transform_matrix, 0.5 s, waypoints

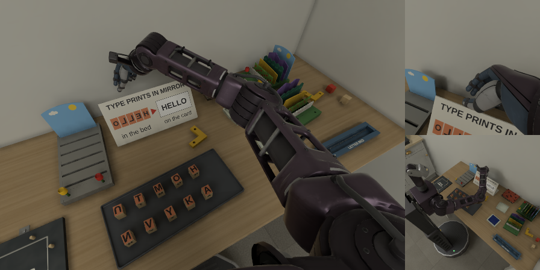R 657 37 174, 0 54 -84, 100 7 4, 13, tips 13 27 105, 20 52 106, 6 52 105, -9 34 55, -18 33 50. Base. Camera 121 -27 553, 57 -22 -79, -36 -93 0
matrix: -0.081 0.997 0.002 0.657 0.840 0.068 0.538 0.037 0.536 0.045 -0.843 0.174; gripper: 0.013; thumb: 0.013 0.027 0.105; index: 0.020 0.052 0.106; middle: 0.006 0.052 0.105; ring: -0.009 0.034 0.055; little: -0.018 0.033 0.050
base: 0.000 0.000 0.000

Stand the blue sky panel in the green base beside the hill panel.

matrix: -0.081 0.997 0.001 0.658 0.840 0.068 0.538 0.038 0.537 0.044 -0.843 0.174; gripper: 0.012; little: -0.017 0.033 0.050
base: -0.012 0.104 -0.001
